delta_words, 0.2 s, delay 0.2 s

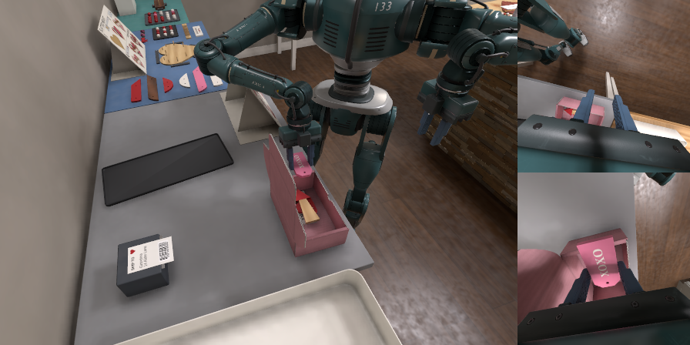R 94 616 639, 5 97 -24, 97 1 25, 49. L 392 469 570, -2 100 0, 34 1 -94, 34. Base. Camera 756, -4 71 70, 100 5 0

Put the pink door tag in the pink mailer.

R right 14 down 66 near 73 tipnear 1 cw 1 close 5 L right 0 tipaway 0 B500500500
